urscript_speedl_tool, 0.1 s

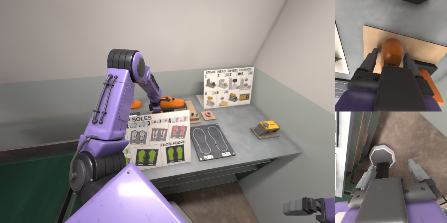R 377 416 -10, 0 100 0, 75 0 -66, 94. L -78 610 552, 0 100 0, -21 0 98, 73. Base. Head 41 45. Camera 647, 0 71 70, 100 0 0

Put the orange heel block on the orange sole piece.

speedl(in_tool([0.000, 0.000, 0.000, 0.00, 0.00, 0.00]), a=5) # right
rq_move(0) # right
speedl(in_tool([-0.001, 0.001, -0.004, 0.00, 0.00, 0.00]), a=5) # left
rq_move(164) # left
set_base([0.000, 0.000, 0.00])
set_head([0.00, 0.00])
